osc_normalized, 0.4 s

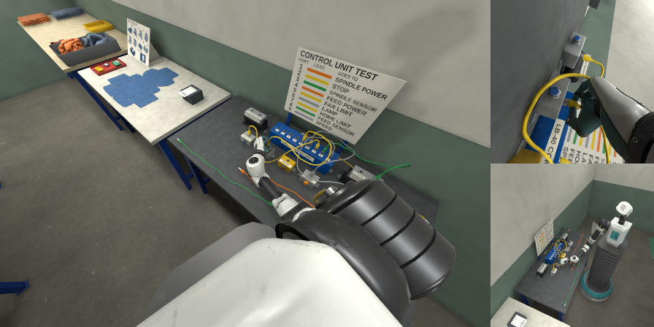R 478 -480 64, 4 -95 -30, 100 1 8, 1, tips 16 37 105, 18 60 107, 6 45 63, -10 43 56, -22 42 50. Base. Head -33 55. Camera 52 -44 730, 48 -31 -82, -54 -84 0

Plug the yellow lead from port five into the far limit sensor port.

[-0.002, 0.079, 0.037, 0.000, 0.000, 0.000, 0.43, -0.035, -0.270, 0.149, -0.047, 0.298, 0.169, 0.000, -0.003, 0.061, 0.001, -0.015, 0.040, 0.004, -0.016, 0.057, 0.000, 0.000, 0.000, 0.000, 0.000]
